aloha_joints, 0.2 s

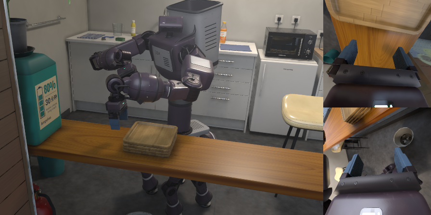R joints 83 24 -57 112 -118 64 64, 503 189 1055, 12 71 -69, 62 -60 -51, 80. L joints 64 66 -34 75 72 -105 -28, 695 462 993, -8 8 -99, 71 70 0, 92. Torso joints 193. Camera 1222 1596 1574, -51 -77 -38, -84 53 4
[1.120, 1.146, -0.592, 1.315, 1.256, -1.840, -0.491, 0.98, 1.451, 0.420, -0.993, 1.946, -2.057, 1.123, 1.110, 0.85, 0.193]

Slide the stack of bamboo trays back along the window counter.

[1.088, 1.138, -0.595, 1.313, 1.244, -1.806, -0.497, 0.98, 1.452, 0.420, -0.993, 1.947, -2.057, 1.123, 1.111, 0.85, 0.193]
